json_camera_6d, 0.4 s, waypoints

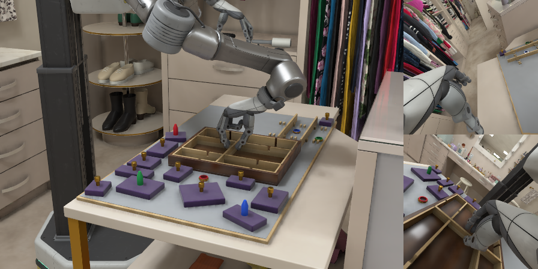R 86 25 1378, -16 91 39, -95 -25 20, 14, tips 16 35 134, 25 65 135, 7 67 135, -11 43 71. L 110 -343 1817, 0 93 36, -100 0 0, 104, tips 9 10 133, 25 -112 135, 6 -113 135, -11 -113 131. Base. Camera 563, 0 -94 -35
{"right": {"position": [0.086, 0.025, 1.378], "rotation": [-0.281, 0.337, -0.899, -0.946, -0.254, 0.201], "gripper": 0.014, "thumb": [0.016, 0.035, 0.134], "index": [0.025, 0.065, 0.135], "middle": [0.007, 0.067, 0.135], "ring": [-0.011, 0.043, 0.071]}, "left": {"position": [0.110, -0.343, 1.817], "rotation": [0.000, 0.355, -0.935, -1.000, -0.002, -0.001], "gripper": 0.104, "thumb": [0.009, 0.010, 0.133], "index": [0.025, -0.112, 0.135], "middle": [0.006, -0.113, 0.135], "ring": [-0.011, -0.113, 0.131]}, "base": [0.000, 0.000, 0.000]}

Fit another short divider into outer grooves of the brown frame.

{"right": {"position": [0.122, -0.011, 1.392], "rotation": [-0.597, 0.270, -0.755, -0.787, -0.379, 0.486], "gripper": 0.013, "thumb": [0.016, 0.036, 0.134], "index": [0.025, 0.064, 0.135], "middle": [0.007, 0.066, 0.134], "ring": [-0.011, 0.043, 0.072]}, "left": {"position": [0.109, -0.344, 1.816], "rotation": [0.000, 0.354, -0.935, -1.000, -0.001, 0.000], "gripper": 0.104, "thumb": [0.009, 0.010, 0.133], "index": [0.025, -0.112, 0.135], "middle": [0.006, -0.113, 0.135], "ring": [-0.011, -0.113, 0.131]}, "base": [0.000, 0.000, 0.000]}
